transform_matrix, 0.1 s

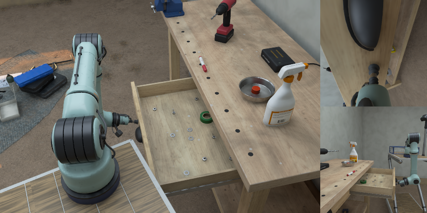R 643 -358 28, -24 -91 -34, -17 39 -91, 40. Camera -330 -39 1027, 68 -30 -67, -45 -89 -5
matrix: -0.955 -0.168 -0.244 0.643 0.163 0.389 -0.907 -0.358 0.248 -0.906 -0.344 0.028; gripper: 0.040

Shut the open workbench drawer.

matrix: -0.957 -0.163 -0.242 0.634 0.164 0.385 -0.908 -0.391 0.241 -0.909 -0.341 0.028
